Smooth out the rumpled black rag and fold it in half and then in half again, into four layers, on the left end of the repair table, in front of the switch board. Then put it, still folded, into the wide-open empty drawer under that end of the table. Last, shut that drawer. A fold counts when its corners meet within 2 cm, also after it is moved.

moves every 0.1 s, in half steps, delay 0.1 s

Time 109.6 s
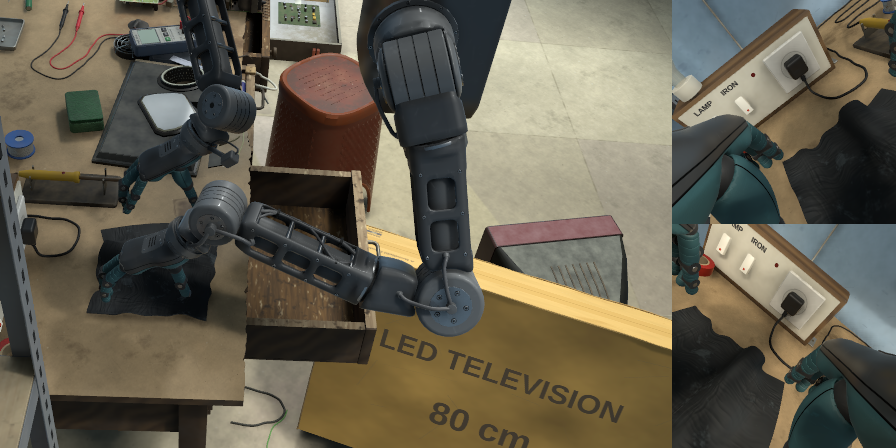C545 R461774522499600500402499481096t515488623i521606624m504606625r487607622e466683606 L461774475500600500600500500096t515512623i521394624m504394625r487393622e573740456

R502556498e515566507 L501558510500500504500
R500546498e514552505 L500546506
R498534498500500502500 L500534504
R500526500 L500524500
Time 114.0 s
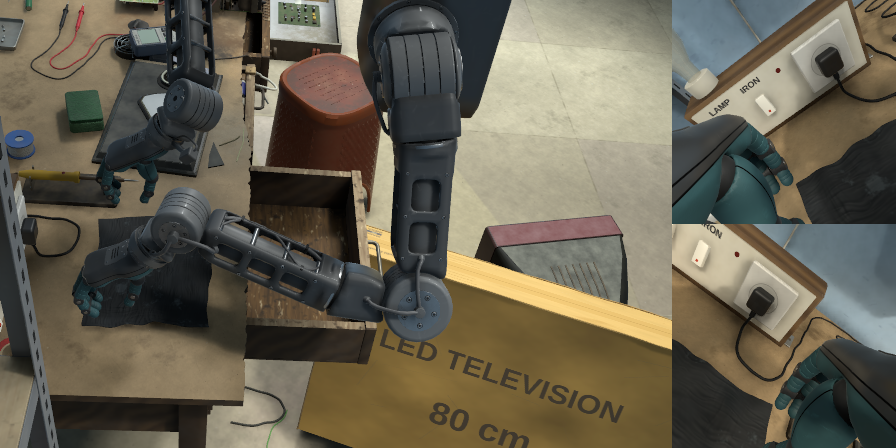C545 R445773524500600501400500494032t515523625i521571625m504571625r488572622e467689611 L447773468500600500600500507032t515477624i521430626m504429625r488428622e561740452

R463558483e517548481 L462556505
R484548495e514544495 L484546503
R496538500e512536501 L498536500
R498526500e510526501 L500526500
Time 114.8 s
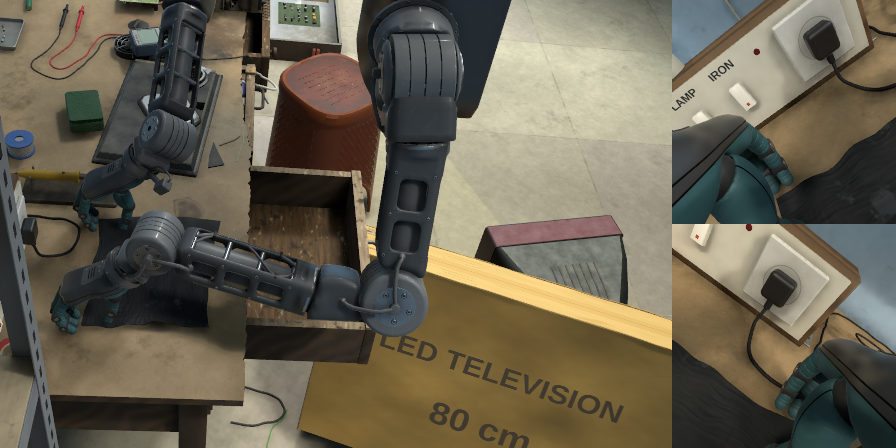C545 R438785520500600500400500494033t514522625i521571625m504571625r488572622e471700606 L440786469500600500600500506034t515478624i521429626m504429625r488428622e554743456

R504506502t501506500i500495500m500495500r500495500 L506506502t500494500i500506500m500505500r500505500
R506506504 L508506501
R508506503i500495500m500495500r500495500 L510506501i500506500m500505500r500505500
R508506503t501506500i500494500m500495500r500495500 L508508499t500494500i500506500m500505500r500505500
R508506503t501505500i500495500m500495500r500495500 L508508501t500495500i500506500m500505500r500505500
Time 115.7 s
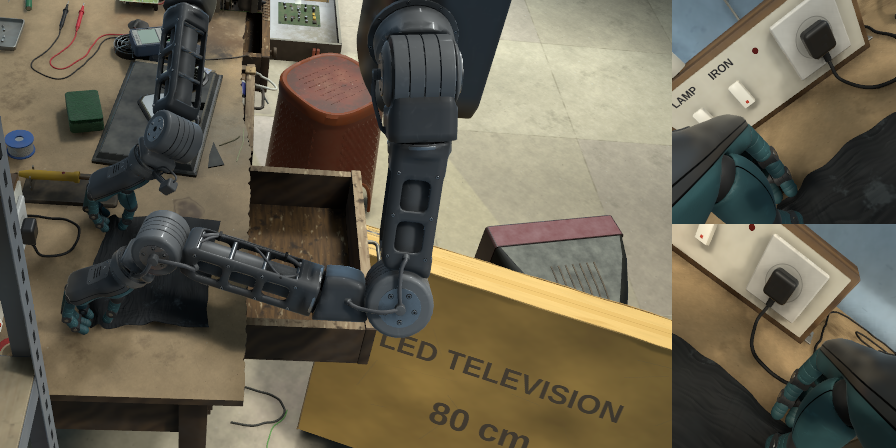C545 R440785520500600500400500494012t514532625i521558626m504560625r488560622e471700606 L442785469500600500600500506013t515470625i521443626m504440625r488440622e555743456

R508508503t501506500i500494500m500495500r500494500 L510508501t500494500i500507499m500505500r500505500
R508508503t501506500i500494500m500495500r500494500 L510508501t500494500i500507498m500505500r500505500
R508508503500500500500t501507500i500493499m500494500r500494500 L510508501t500493499m500505499r500505500
Rt501507499i500494498m500494499r500494500 Lt500497500i500504499m500506500r500506500
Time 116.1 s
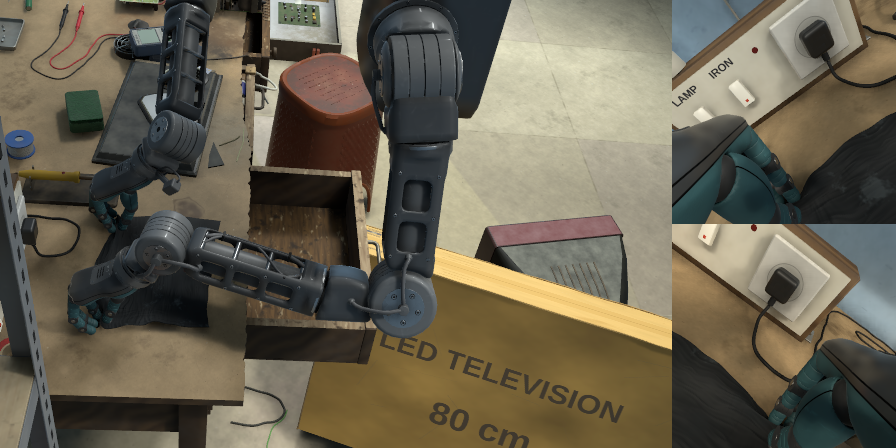C545 R441785520500600500400500494001t514537625i521552626m504554626r488553622e471701606 L443785469499600500600501506001t515465625i521450626m504446626r488446622e557743456

R504504504t501503499m500494499r500495500 L508506499m500506500r500506500
R508488503500500502500t501507498m500498499 L512492501500500500500t500499499i499501499m500506499
R514468505500500504500t502515495i499493497m500497498 L516476503500500502500t500490497i499505498m500502498
R514452503500502506500t503522493i499490496m501496497 L516462503500500504500t501482495i499509497m501503498
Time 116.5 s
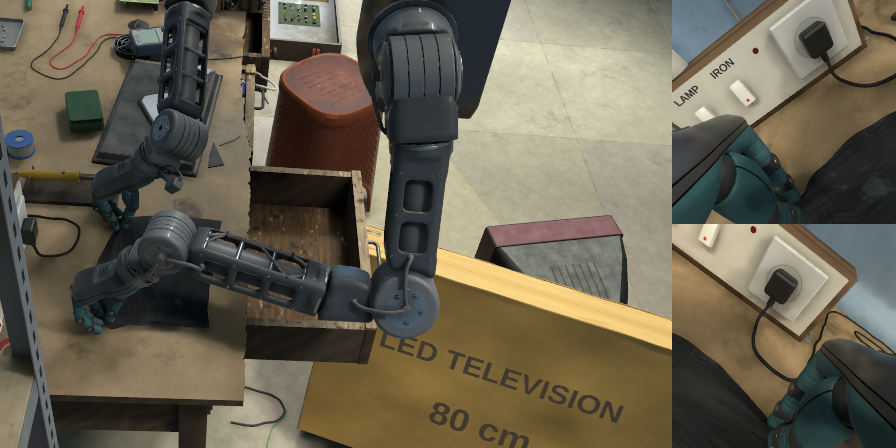C545 R442784521499600500400499494000t514537625i521549625m504550626r487547622e470700607 L444784469499600500600501506000t515465625i521450625m504452626r487452622e558743456

R510452501t503523492i498489496 L510460501500500506500t502478492i499512495m501504497
R506468500 L504474500
R504488500500500500500t503522492m500495498 L502490500
hold
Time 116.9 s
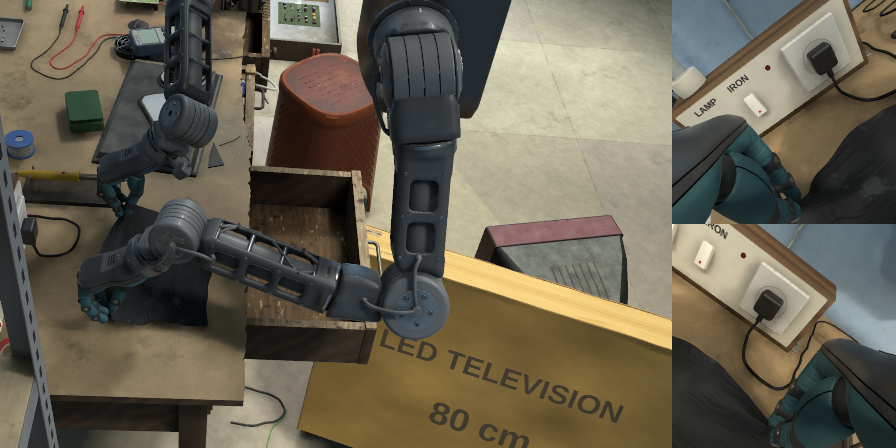C545 R444776521497600500400497495000t513539625i520550626m504551625r487547622e469696608 L446778469496600500600504506000t516461625i522449626m504452625r488453622e561742455

hold
Ri500487495
hold
hold
hold
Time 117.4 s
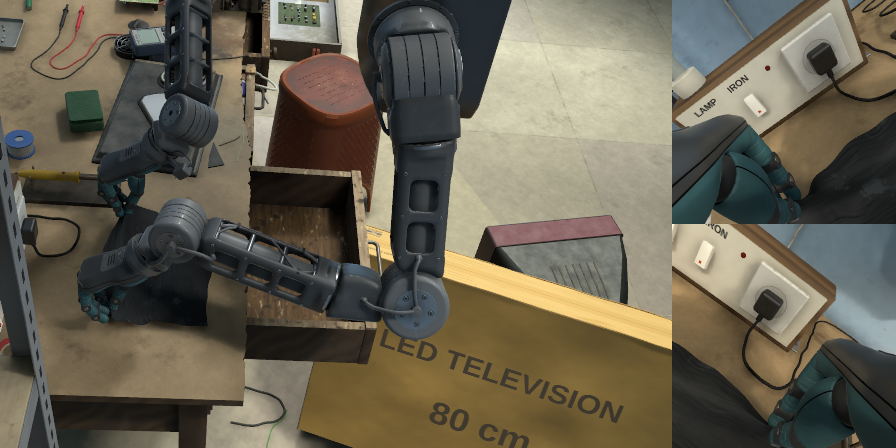C545 R444776521497600500400497495000t514539625i521550625m504550625r487547622e469696608 L446778469496600500600504506000t516461625i522449626m504452625r488453622e561742455

R514486503500500506500 L512488501500502504500
R530470504499502512500 L526474504499502510500
R550456504499502518500 L547464507499502518500
R565454507500504522500 L559462508500504522500
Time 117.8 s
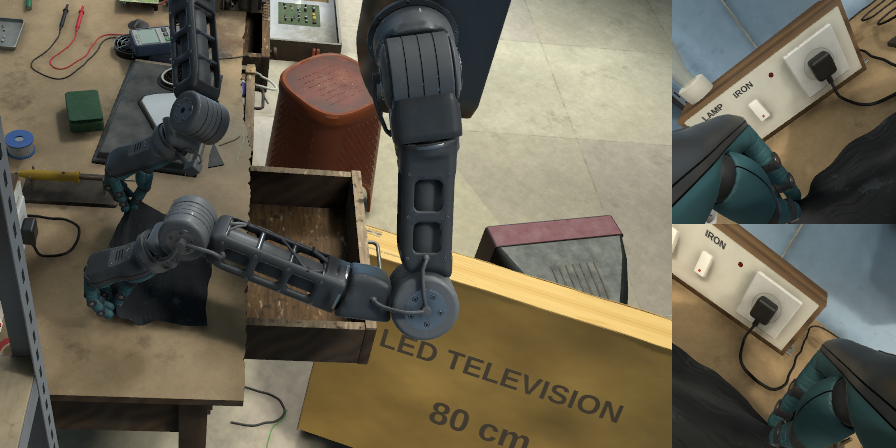C545 R448772521491600500400491496000t514539625i521550625m504550625r487547622e468695609 L449774470492600499600508505000t516461625i522449626m504452625r488453622e564741454

R577464508500504526500e505508484 L569470511500504528500
R583480510500504530500e517542481 L573484511500504530500
R587504510500504530500e524556470 L577502510500504530500
R585524510500506530500e524532444 L575518510500506530500
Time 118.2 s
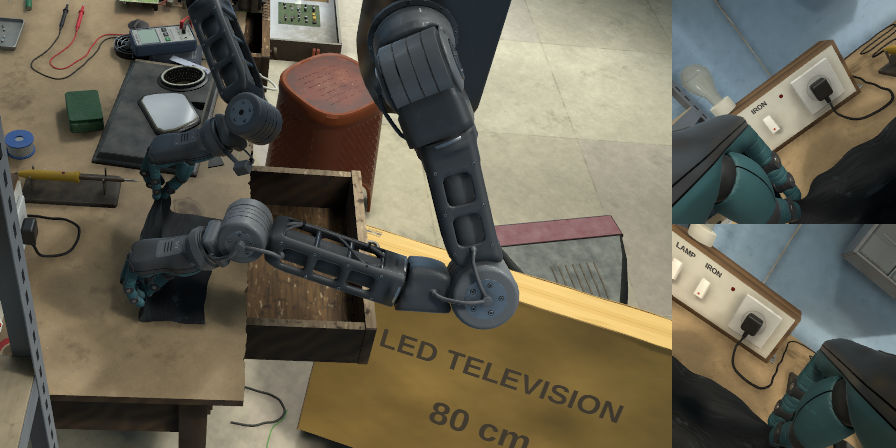C545 R462765523473596500404473498000t514539625i521550625m504550625r487547622e469696606 L462769472473596500596527502000t516461625i522449626m504452625r488453622e585736457

R571544507500504528500e525512426 L563534507500504528500
R555556506500504524500e527510428 L550544504500504522500
R536558505501502514500e526518446 L532546504499502516500
R522550504501502508500e521518464 L520542504
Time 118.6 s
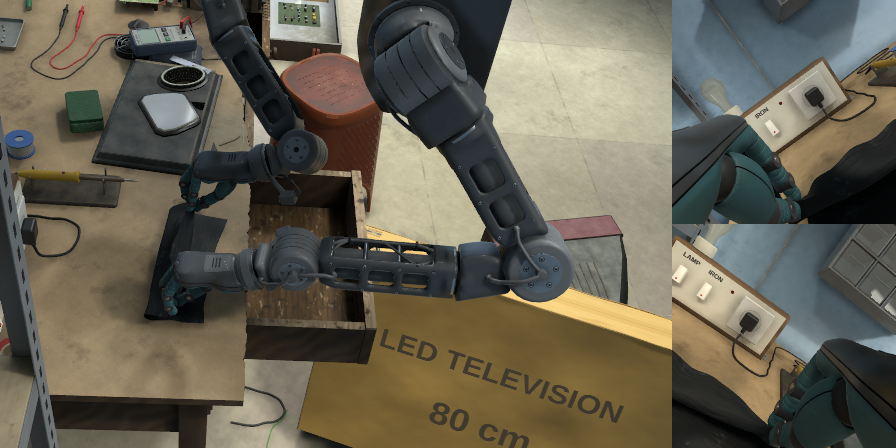C545 R475774525456590500410456501000t514539625i521550625m504550626r487547622e474701594 L474776473456590500590544499000t516461625i522449626m504452625r488453622e604727465

R512542503e516516477 L510534503500500504500
R508534501500502502500e515514483 L506528502500500504500
R506520500 L504518500
hold
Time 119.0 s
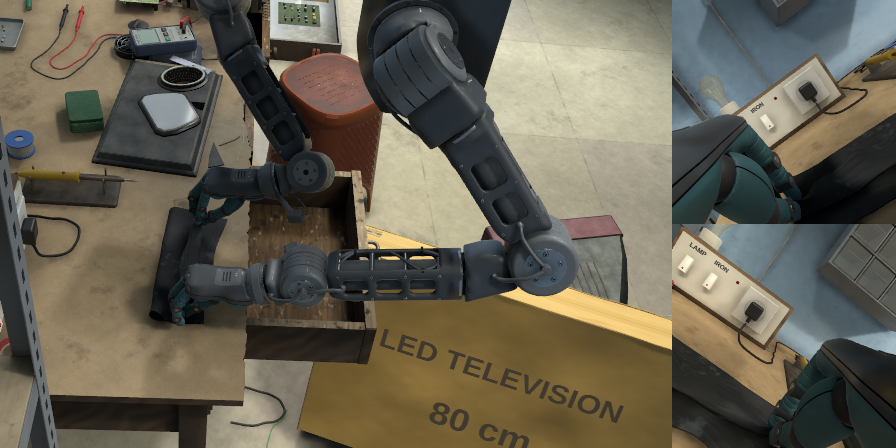C545 R478782525453588501412453502000t514539625i521550625m504550626r487547622e478705588 L476782473453588500588547499000t516461625i522449626m504452625r488453622e606726467

hold
hold
hold
R500500500t503521492i499488495 Lt501481493i497512495m500504498
Rt503513495i499495498m500500499r500505500 Lt500488495i498506497m500498499r499495500
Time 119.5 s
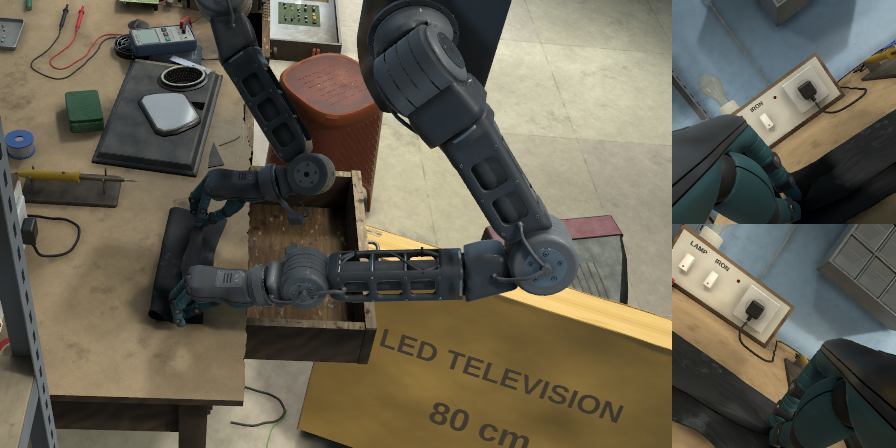C545 R478782525453588501412453502000t514539625i521550625m504550626r487547622e478705588 L476783473453588500588547499000t516461625i522449626m504452625r488453622e606726468

Rt502499498i500509501m500509499r500510500 L500498500t500502499i499494500m500489501r500490500
Rt501489499i500517501m500511500r499518500 Lt500511500i500486501m500483502r499479502
Rt502488500i500518501m500512500r500515500 Lt500513500i500487499m500484500r500485500
Rt501488500i500514499m500510500r500510500 Li500488500m500490500r500490499
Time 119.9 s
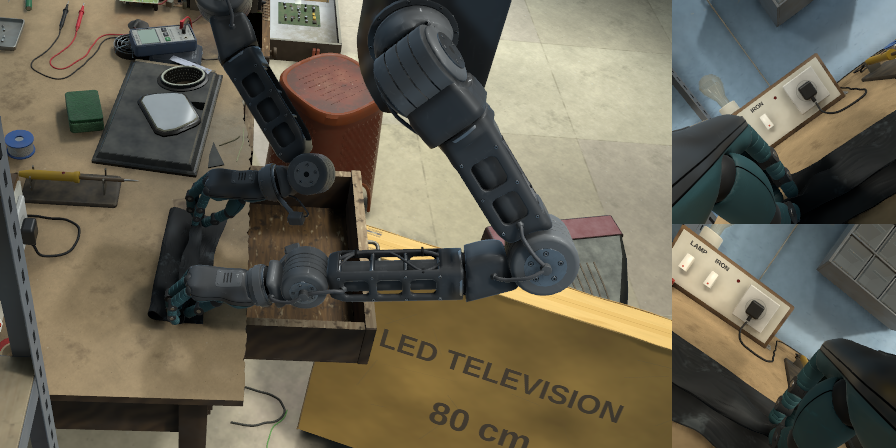C545 R478782525453588501412453502009t515534624i521558627m504559625r487560622e478705588 L476782473453588500588547499011t515466624i521440626m504439626r487438623e606726468

Rt500495500i500506498m500506500r501505500 Lt500505500i500495499m500496499
Rt500499500i500501499r500502500 Lt500501500i500498500
hold
hold
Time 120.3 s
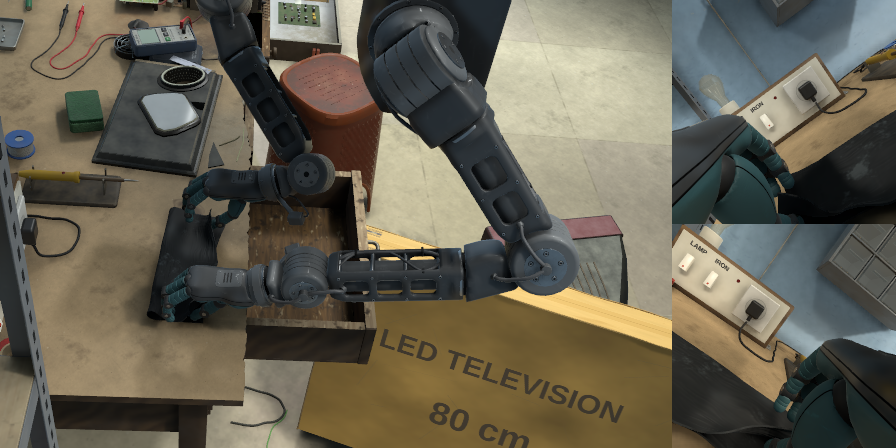C545 R478782525453588501412453502025t515526624i521567625m504567625r488567622e478705588 L476782473453588500588547499025t515474624i521433625m504433625r487433621e606726468

R500498500
L500498500
hold
R500498500
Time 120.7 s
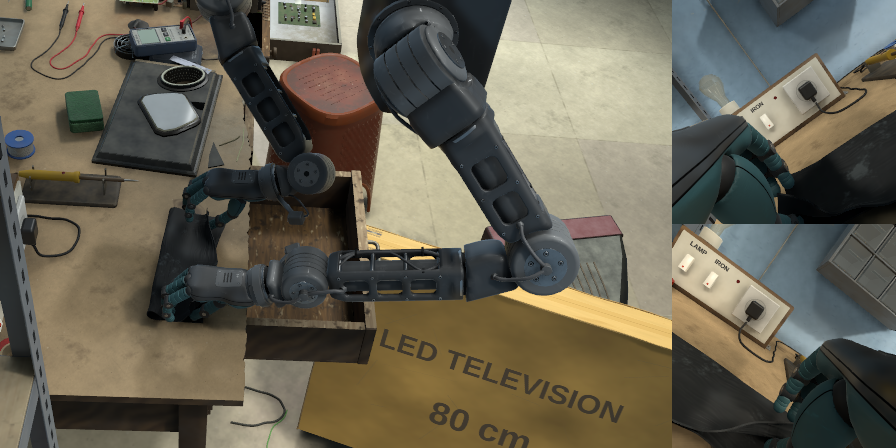C545 R478782525453588501412453502025t515526624i521567625m504567625r487567622e478705588 L476782473453588500588547499025t515473624i521433625m504433625r487433621e606726468

R500496500 L500498500500500498500
R506486500500500494500e493500513 L504488500499500492500
R510476499501500486500e488502529 L510476499501500486500
R510468501500500476500e483500543 L510464499500500476500
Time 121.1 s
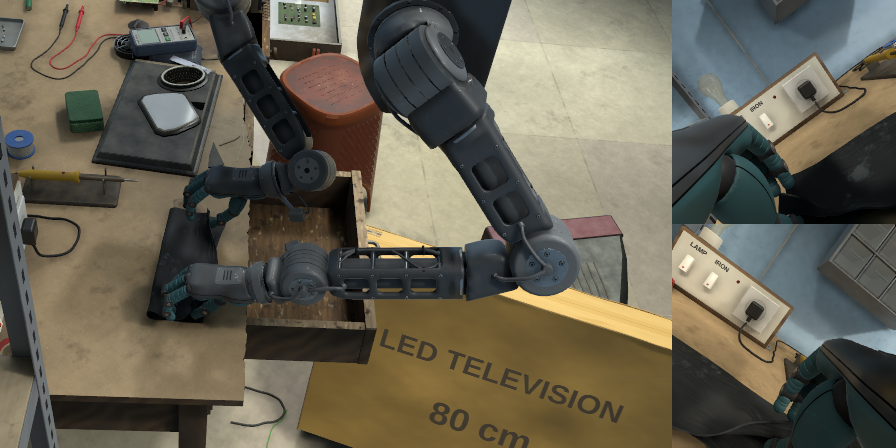C545 R479780525456590501410456502025t515526624i521567625m504567625r487567622e478705588 L477781473456590500590544499025t515473624i521433625m504433625r487433621e607725467

R506464500500500468500e482502553 L506462500500500470500
R492470501499500466500e483508563 L492468501499502466500
R478480502499500464500e487512565 L478480500499500464500e440528454
R472498502499500464500e490506559 L474496498499500462500e425536458
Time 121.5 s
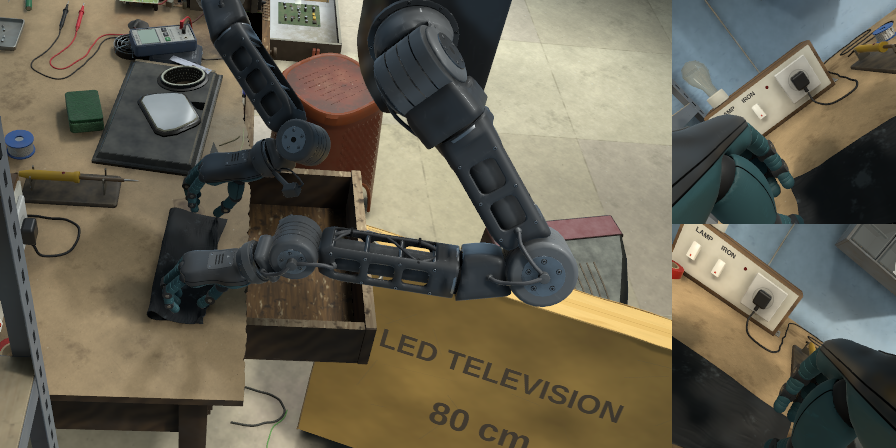C545 R480774525476597501403476502025t515526624i521567625m504567625r487567622e474705599 L478774473476597501597524498025t515473624i521433625m504433625r487433621e604724460

R474514504499500464500e489494543 L476514498499500464500
R480528505497500466500e491494535 L482528495499500466500
R484534503498500470500 L485536493498500468500
R488536505499500480500 L490536495498500478500
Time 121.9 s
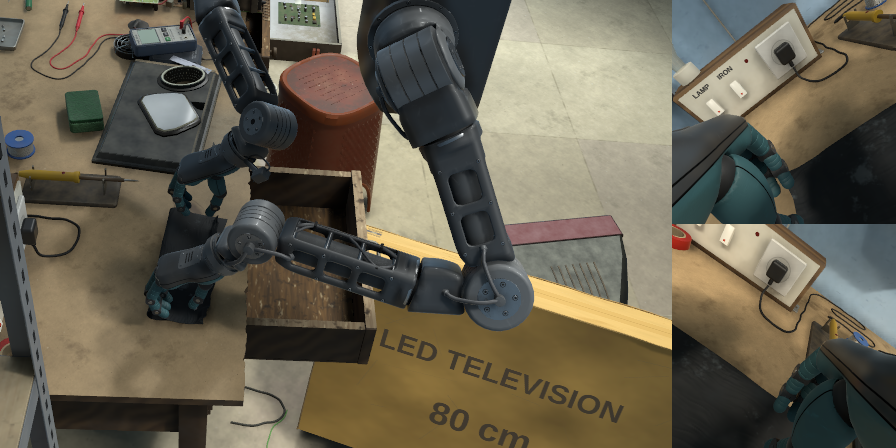C545 R476777526501600500400501502025t515526624i521567625m504567625r487567622e472705608 L474778473500600500600500499025t515473624i521433625m504433625r487433621e589731453

R492532505499500488500 L494532496499500488500
R500530502 L500530498
R502524500 L502524500500500498500
R500514500 L500514502
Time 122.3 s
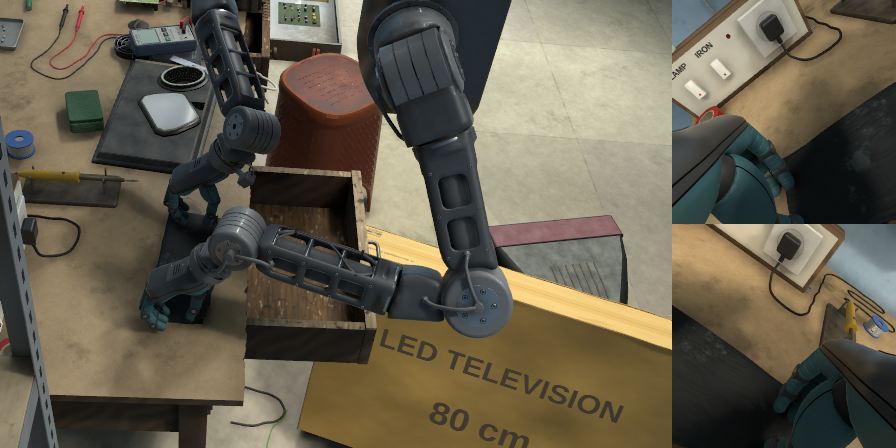C545 R475784527509600500400509502025t515526624i521567625m504567625r487567622e473707611 L474784472508600500600492498025t515473624i521433625m504433625r487433621e582733451

hold
hold
L504504500
Rt500494500i500508501m500508501r500506500 Lt500507500i500491501m500494500r500493500
R506502500500500502500t500485500i500520500m501519501r500511500 L506504500500500502500t500515500i500479500m500486500r501488500
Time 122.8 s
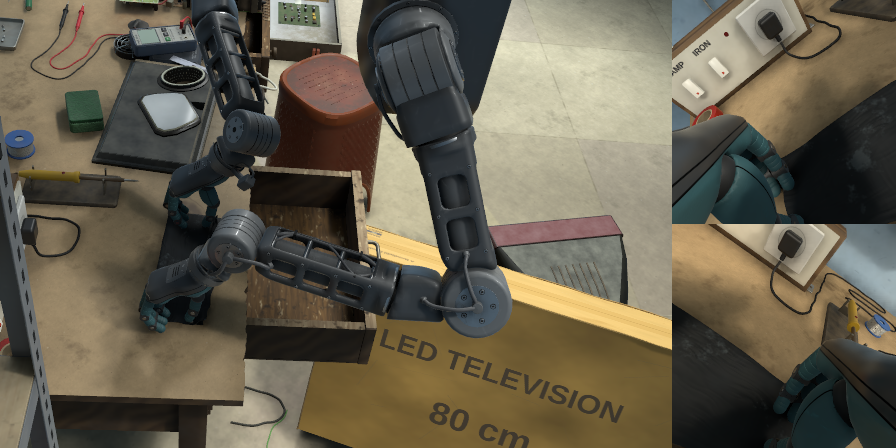C545 R475785527508600500400508502024t515526624i521566625m504566625r487567622e473708611 L473785472508600500600492498025t515473624i521435625m504433625r487433621e582734451

R508502499i500522500m501522500r500511500 L510504501500500504500i500477500r501488500
R510504501500500504500i500520499m501520500r500510500 L512504501i501478499r500491500
R508504503i500512499m501514500 L510506501500500502500i501485499
R508504503500500504500m500508500 L508506499500500502500
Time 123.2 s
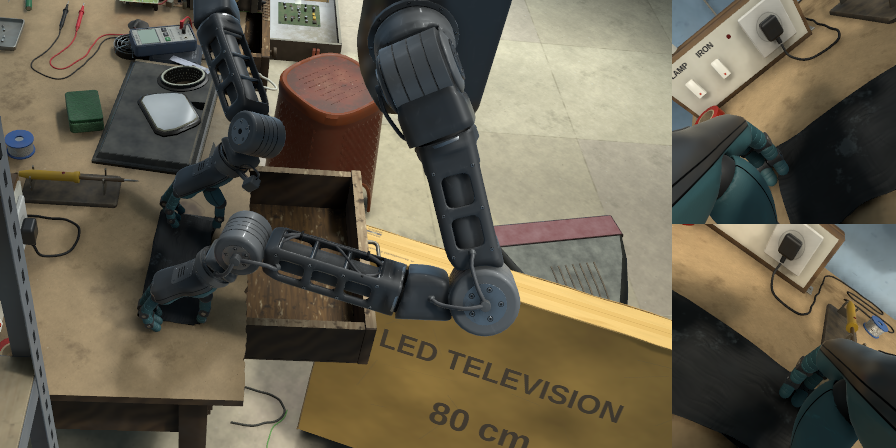C545 R476785526506600499400506502059t515512624i521588625m505586624r487580622e473708610 L475785472506600500600494498056t515488624i521414624m504419625r488419621e584733452

R506504502i499500500 L508504499500500502500i500496500r500499500
R508504501500500502500i500493501m499501501 L508504501500500502500i500499501
R508504501i500491501m499498501 L508504501i500502501
R508504501m499496502 L508504501i500505501
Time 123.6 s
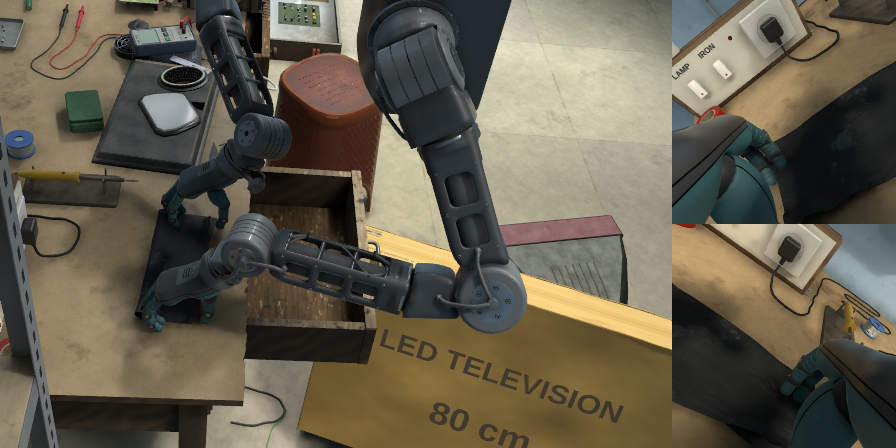C545 R477785526503600499400503502063t515511624i521588625m504591624r487582622e474709609 L476785472503600500600497498060t515488624i521408624m504419625r487418621e587732452

R510504503502500500500i500495500m500494501 L510504499500500500500i500507501
R510504503i500496500m500494501 L510504499i500509501
R508504501500500500500m500494501 L508504499500500500500i500509501
R506504502m500494501 L506504502i500509501
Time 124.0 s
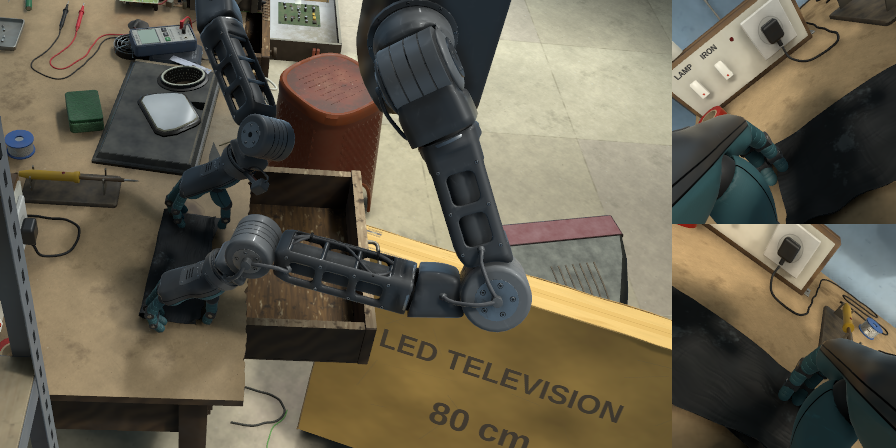C545 R478785526502600500400502502057t515511624i521582625m504586625r487582622e474709608 L477785472502600500600498498058t515488624i521413625m504419625r487418621e588731453

R504502502500500500500i501500500m500495501 L504502502i500508500
R506488502i500501500m500495500 L506488502t500496500i500502500m500501500r500504500
R506470502 L504470500t501490500i500503500m500503500
R501446508500494500500m500499500 L501446490500500500500t501489499i500502500m500504500r500505500
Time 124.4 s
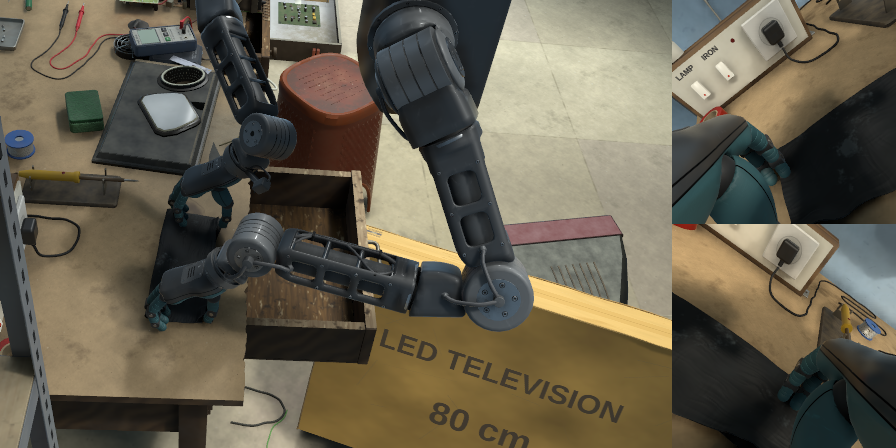C545 R479783527502600500400502502054t515511624i521581625m504580626r487582622e474708608 L478783472502600500600498498052t515487624i521419626m504419625r487420621e589731453

R493432517500490502500m500502500e482468531 L496432478500500502500t500493499r500504500
R492426525500484502500 L496426468500500502500t499508500i500498499m500497500r500496500
R494430531500480502500 L499430464500500502500t499510501i500497500
R494442529500480502500 L500442468
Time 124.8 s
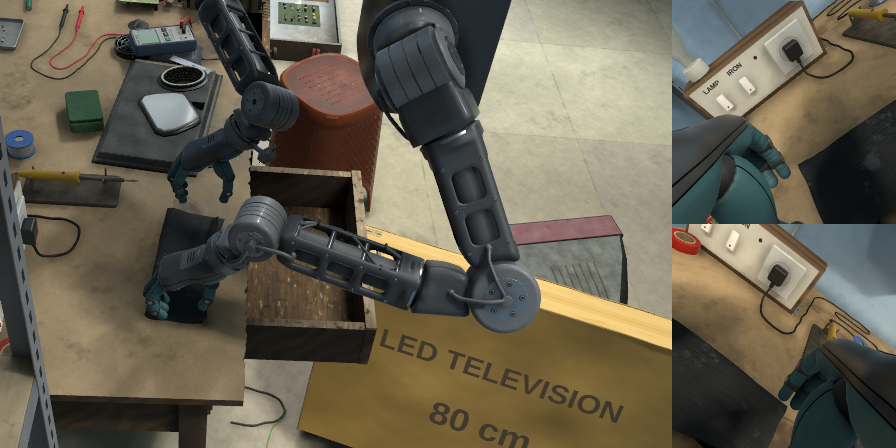C545 R478770530501600500400501494055t515512624i521582625m504581626r487582622e470702614 L477770467501600500600499498047t515483624i521420625m504421625r487421622e589727448

R496458522500484502500 L498458476498500502500
R499476510 L499478486
R500492504 L500492494
hold
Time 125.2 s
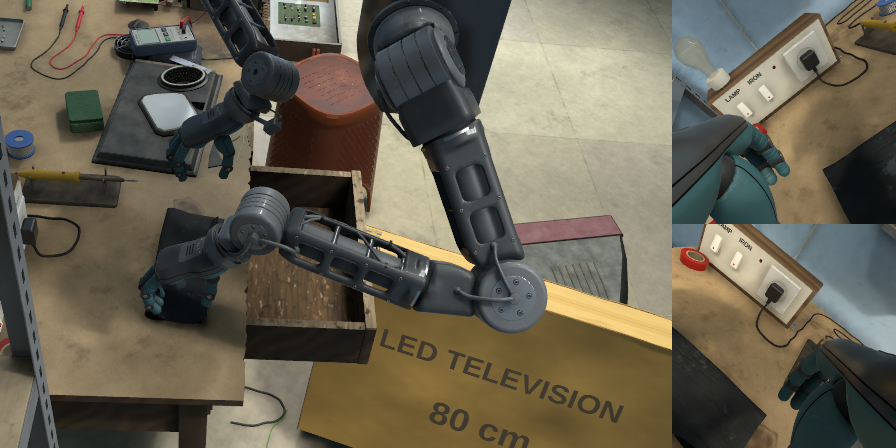C545 R477762534500600500401500484055t515512624i521582625m504582626r487582622e468695621 L477763463500600500600500498055t515488624i521418626m504418625r487418621e589724445

hold
hold
hold
R499506492500490500500t500512500i500489500m500489499r500489500
R499514484500480500500t500505500i500498500m500498499r500494500
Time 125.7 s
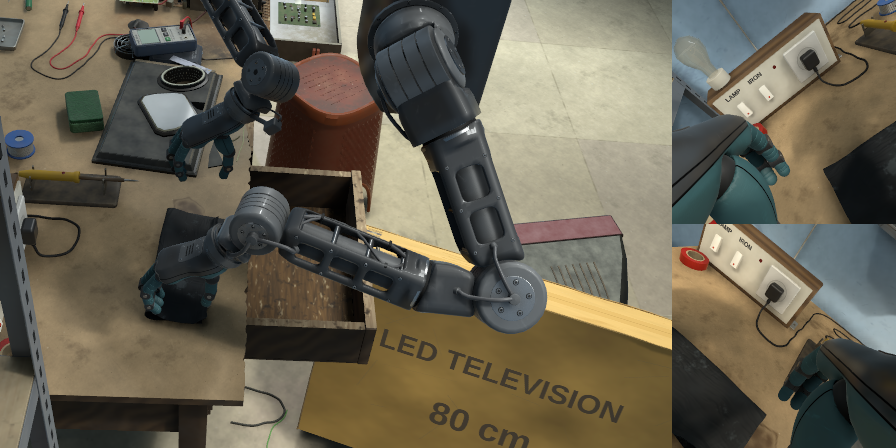C545 R477762534500600500401500485055t515512624i521582625m504582626r487582622e468695621 L477762463500600500600500499055t515488624i521418626m504418625r487418621e589724445

R500524478500470498500i500497500m500496500
R502528474500464498500t500504500i500495500m500495500r500496499
R502530472502460498500t500504500i500495500m500495500
R500530470502458498500i500495500m500495500
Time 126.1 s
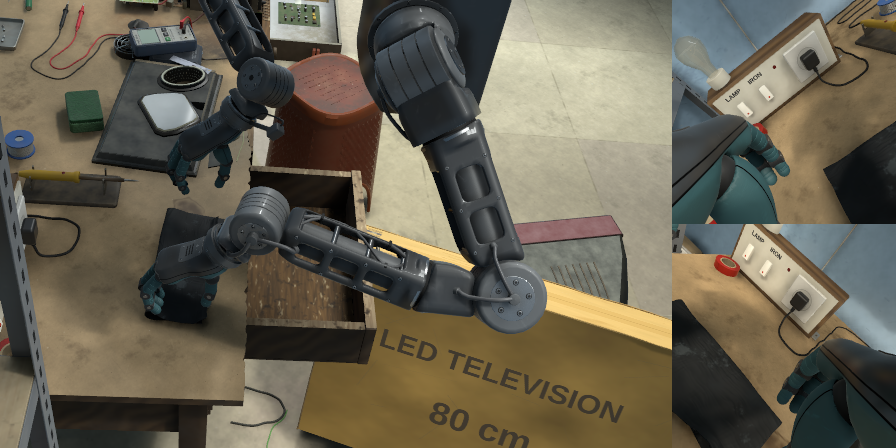C545 R477766530501600500406501466043t515518624i521576625m504576625r487575622e467694620 L477763463500600500600500499055t515488624i521418626m504418625r487418621e589724445

R500532470500458498500t500503500m500499500r500498500
R500532470500458498500t501509498i500494499m500497499
R502530472500458498500t500503500i500498500m500499500
R502528472500460498500t500499500i501500500
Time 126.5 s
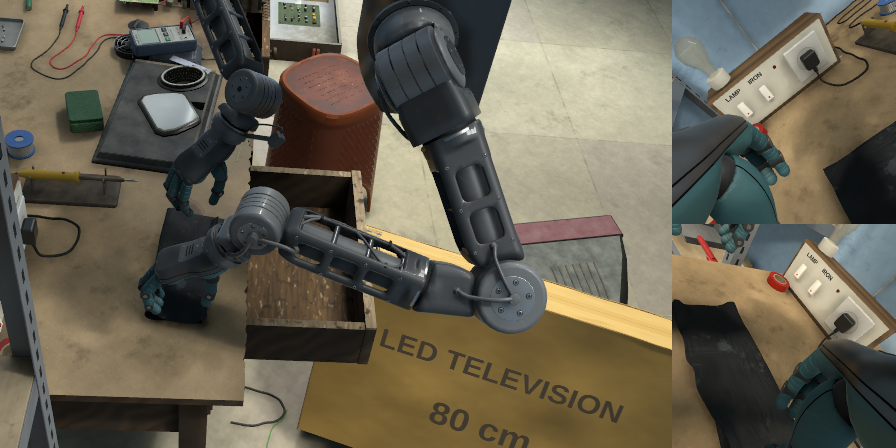C545 R477773524501600502420502440032t515524624i521570625m504571625r487571621e467692619 L477763463500600500600500499055t515488624i521418626m504418625r487418621e589724445

R500526476500464500500i500502501
R501524482500470500500t500498500i500501500
R501528488500482500500
R501534492
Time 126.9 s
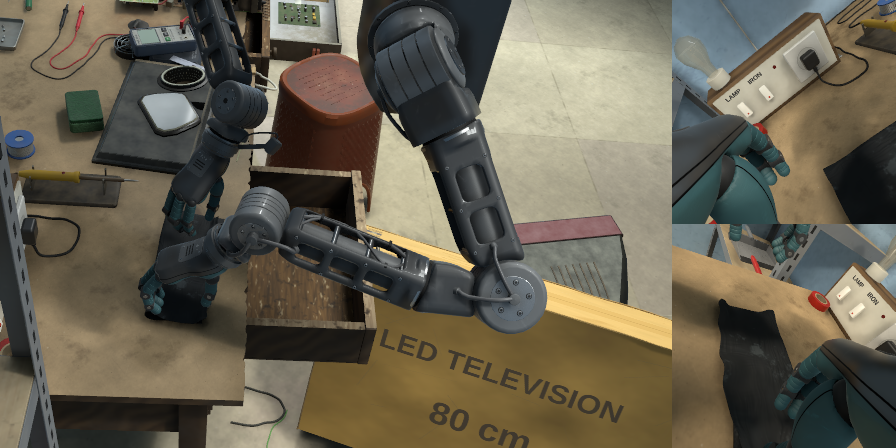C545 R478778519501600503438503422032t515523624i521570626m504570625r487571621e467691616 L477763463500600500600500499055t515488624i521418626m504418625r487418621e589724445

R502536494
R500530498
R500516500
L500500500
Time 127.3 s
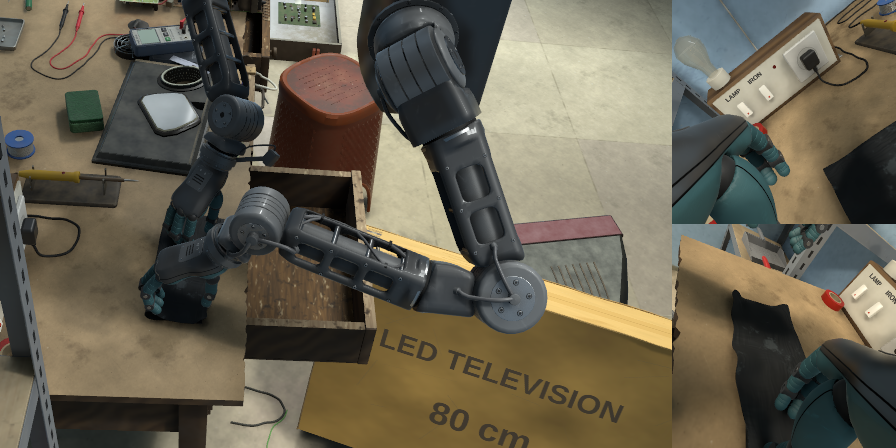C545 R478785518502600503440503420031t515523624i521570625m504570625r487571621e468695615 L477763463500600500600500499055t515488624i521418626m504418625r487418621e589724445

hold
Ri500502500
Rt500494500i500509500m500508500r500506500
R502504506t500482500i500520500m500520500r500513500
R503504508500500500500t500480500i500522500m500522500r500513500
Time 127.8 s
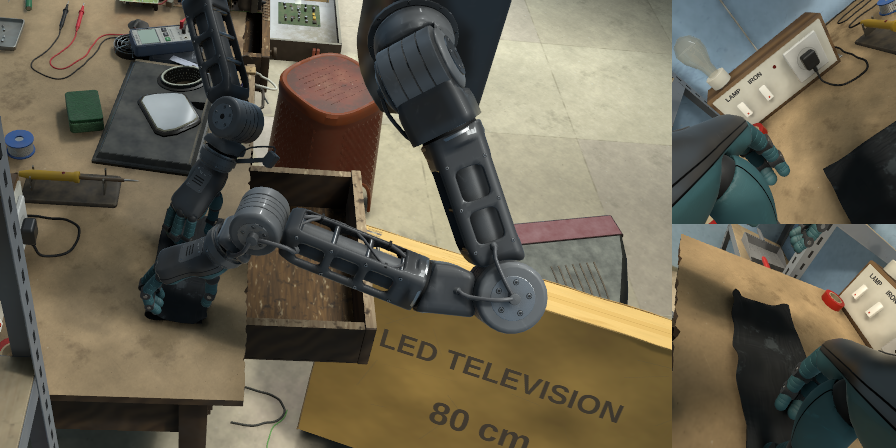C545 R478785518501600502440502420032t515523624i521570625m504570625r487572621e468695615 L477763463500600500600500499055t515488624i521418626m504418625r487418621e589724445

R505504508t500482499i500520499m500519499r500510500
R505506508t500489499i500512499m500512499
R505504508498500500500t500496499m500506500e505516514
R505504508t500507501i500496501m500499501r500498500e507524519
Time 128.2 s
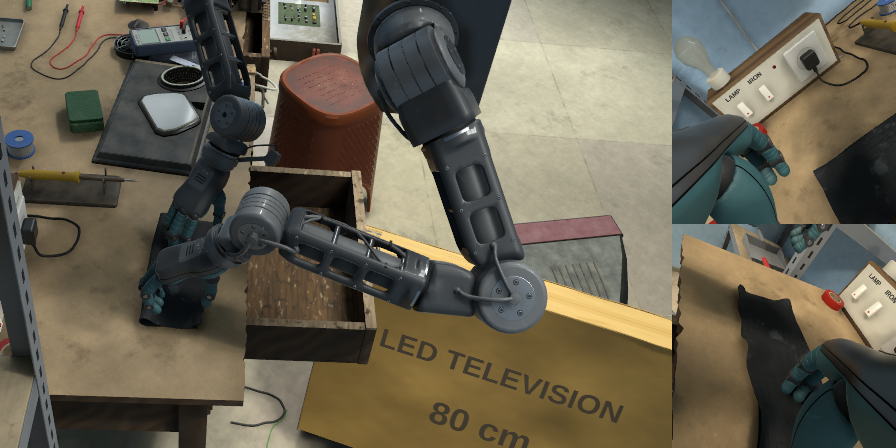C545 R479785519501600502440502420075t515502624i521593624m504592624r487586621e468695616 L477763463500600500600500499055t515488624i521418626m504418625r487418621e589724445

R507504508t501517500i500488501m500493501e507524519
R507504508t501523500i500484501m500490501e507520514
R507504508t500501500i500495500m500494501r500501500e505514512
R507504510t499499500i500498500m500499501r500497500
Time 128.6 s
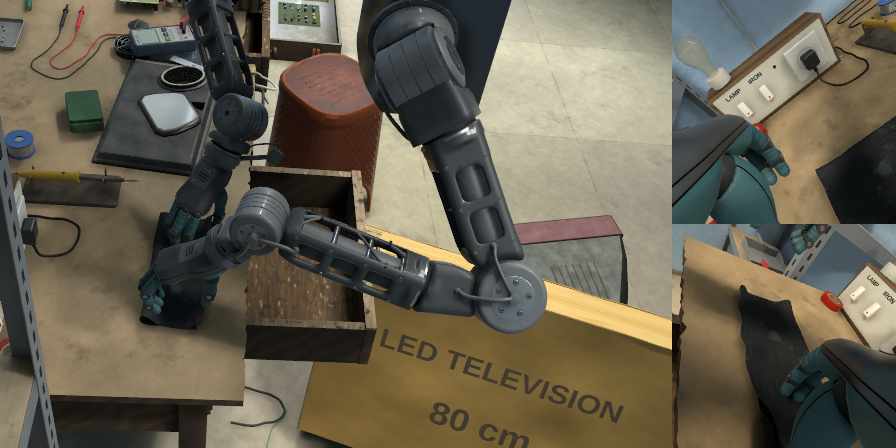C545 R479785520500600500440500420057t516515624i521586625m504589624r487584621e469699620 L477762463500600500600500499055t515488624i521418626m504418625r487418621e589724445

Rt500503500i500495500m500498500r500495500
Rt500509499i500493500m500496500
R502506504500502500500t500506500i500495500m500496500
Ri500497500m500497500r500498500
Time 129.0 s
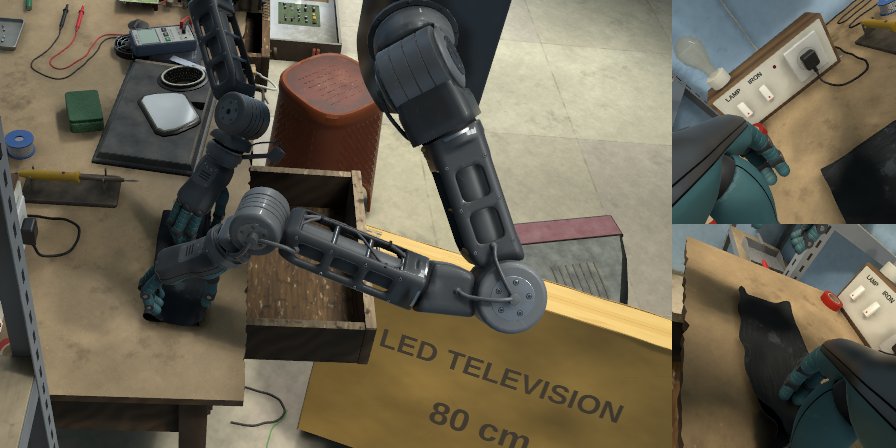C545 R480785520500600500440500420050t515519624i521582625m504586625r487580621e469700621 L477762463500600500600500499055t515488624i521418626m504418625r487418621e589724445

R502506504498500500500i500497500r500497500
R502502504498500502500t500499500i500498500
R502480504498500502500
R498454498t500498500i500499500m500499500r500498500
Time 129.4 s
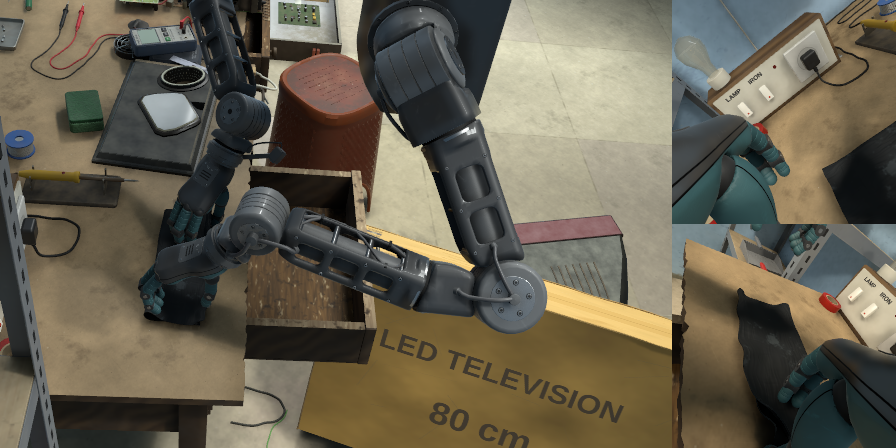C545 R480785520499600498440498420045t515521624i521579625m504584625r487577622e470701622 L477762463500600500600500499055t515488624i521418626m504418625r487418621e589724445

R487422485500492500500t500490500i500505500r500507500
R478408472504482498500t500488500i500507500m500502500r500510500
R476414468504480498500r500509500
R478436472502484498500
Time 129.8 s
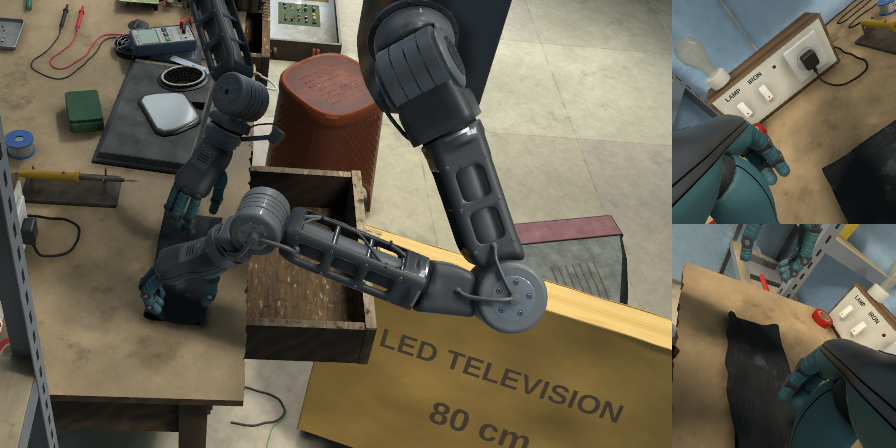C545 R478772518499600499445498417054t515513624i521583625m504583625r487582622e467691621 L477763463500600500600500499055t515488624i521418626m504418625r487418621e589724445

R489466485502490498500
R498486494
hold
R500500500
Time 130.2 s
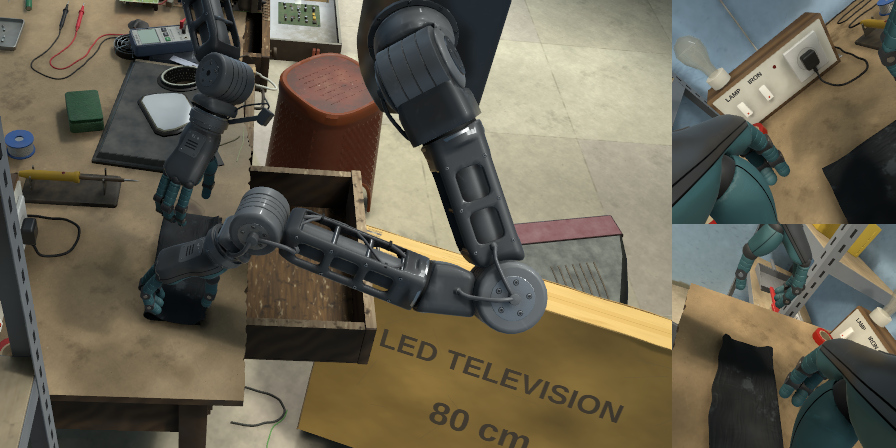C545 R475763514500600500452500412062t515508624i521585625m504585625r487586622e465683619 L477763463500600500600500499055t515488624i521418626m504418625r487418621e589724445

B500500501
B500500508
B500500522
B500500539
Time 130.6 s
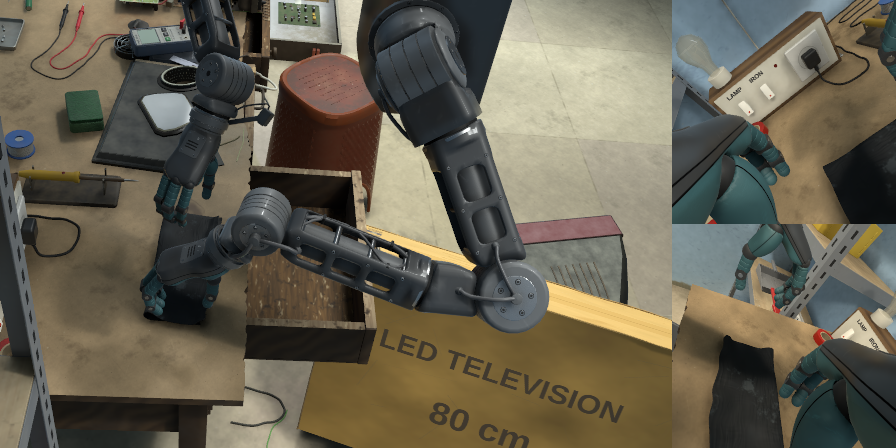C545 R476763514500600500453500412062t515508624i521585625m504585625r487586622e465683618 L478762462500600500600500500055t515488624i521418626m504418625r487418621e590724445

B500500554
B500500565
B500500572
B500500575
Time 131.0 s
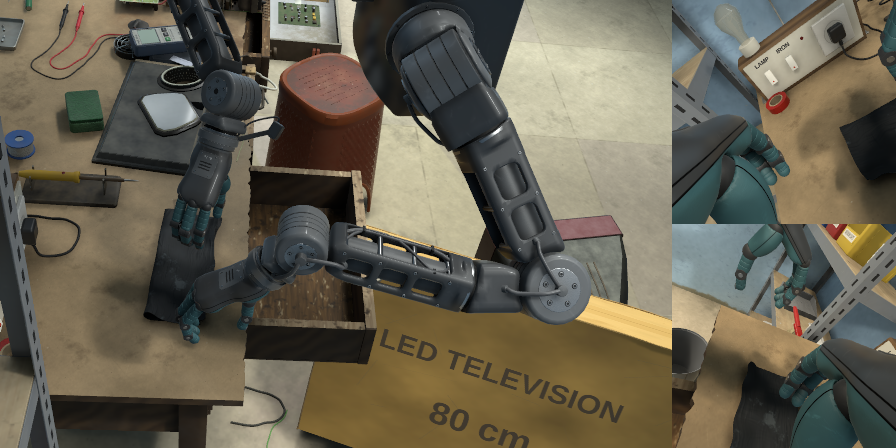C545 R484763501500600500467500406062t515508624i521585625m504585625r487586622e457683605 L494762450500600500599500515055t515488624i521418626m504418625r487418621e605724450

B500500574
B500500568
B500500558
B500500545
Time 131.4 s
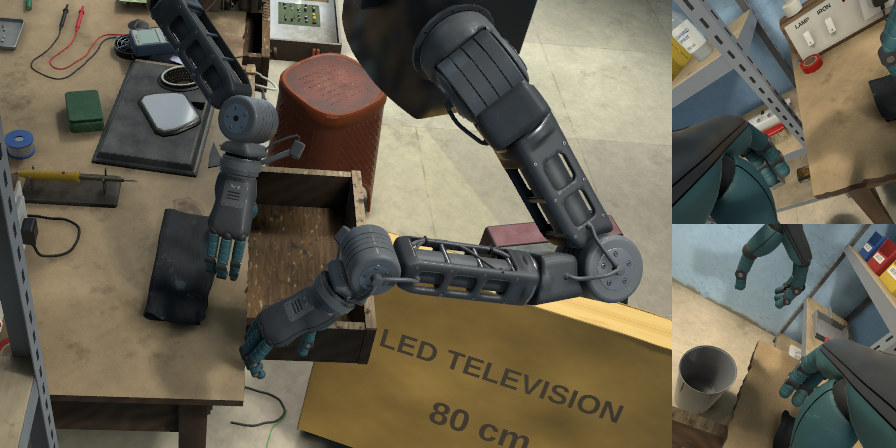C545 R497763487500600500487500401062t515508624i521585625m504585625r487586622e450683583 L517762439500600500594500535055t515488624i521418626m504418625r487418621e626724462

B500500529
B500500513
hold
hold
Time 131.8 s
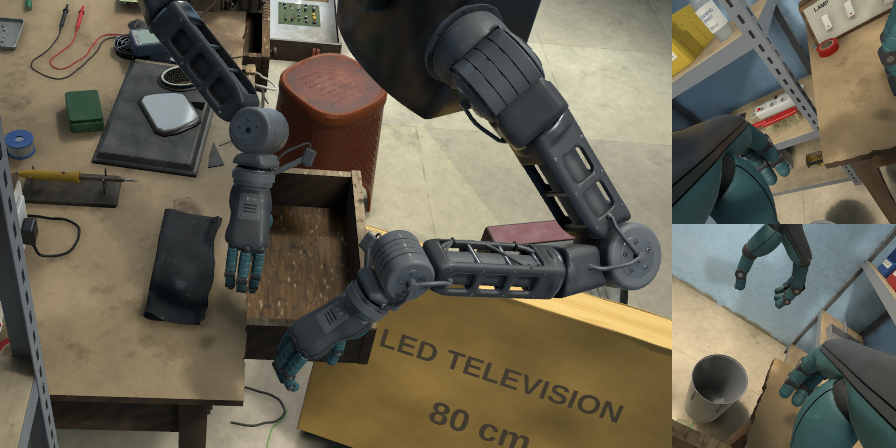C545 R502763482500600500494500400062t515508624i521585625m504585625r487586622e448683572 L526763437500600500591500542055t515488624i521418626m504418625r487418621e635724469

hold
hold
R481506493t500507500i500494500m500494500r500494500
R459514489500498500500i500489500m500489500r500489500
